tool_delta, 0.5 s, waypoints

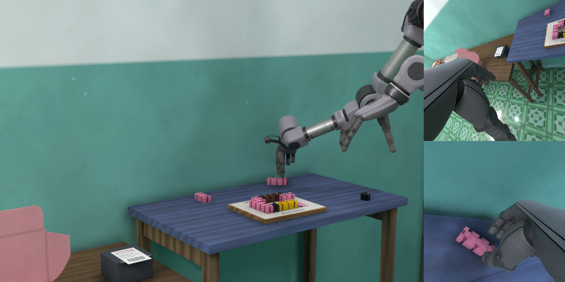R 269 563 2445, 0 100 0, 0 0 100, 34, tips 15 22 124, 23 72 126, 5 72 125, -11 40 66, -27 38 59. L 395 301 1588, -2 100 -2, 97 1 -24, 96, tips 15 12 123, 26 -105 124, 5 -106 125, -16 -106 122, -40 -102 103. Base. Camera 611, 0 18 98, 100 1 0

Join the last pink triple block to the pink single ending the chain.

R500499524500500500491t500505500i499494500m500496500r500501500l500501500 L500500500500500499500 B500500500
